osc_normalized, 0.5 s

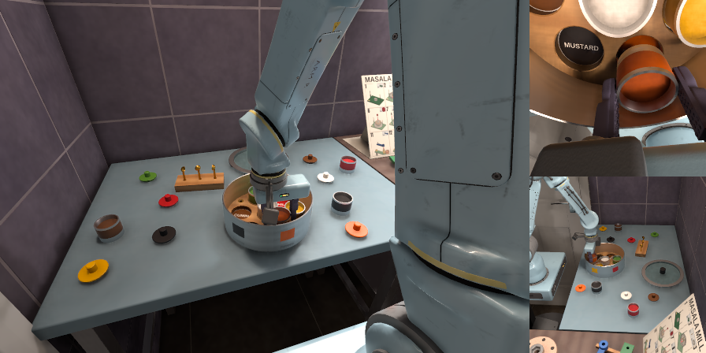R 379 74 61, 0 -1 -100, -5 -100 1, 47. Camera 17 188 402, 81 -24 -53, -28 -96 0

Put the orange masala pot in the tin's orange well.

[0.008, -0.011, -0.078, 0.000, 0.000, 0.000, -0.05]
